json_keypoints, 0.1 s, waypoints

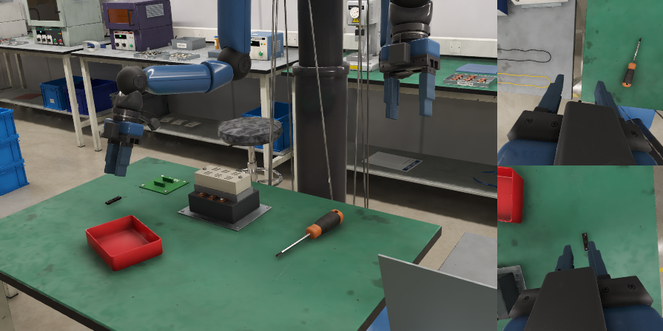R 428 -461 83, 38 -17 -91, -42 -91 -1, 28. L 586 215 283, 42 0 -91, -51 -83 -23, 56. Base. Camera 1568 141 560, -91 -21 -36, -20 98 -5
{"right": {"points": [382.1, -441.4, 192.6, 437.9, -439.1, 83.6, 417.7, -483.2, 83.2]}, "left": {"points": [535.9, 215.7, 391.4, 567.0, 183.7, 273.7, 605.7, 247.1, 291.4]}, "base": [0.0, 0.0, 0.000]}

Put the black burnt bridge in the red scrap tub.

{"right": {"points": [379.9, -450.2, 156.8, 435.7, -449.2, 47.9, 415.6, -493.3, 48.0]}, "left": {"points": [535.6, 215.9, 391.5, 567.0, 183.8, 273.8, 605.8, 247.2, 291.7]}, "base": [0.2, 0.1, 0.000]}
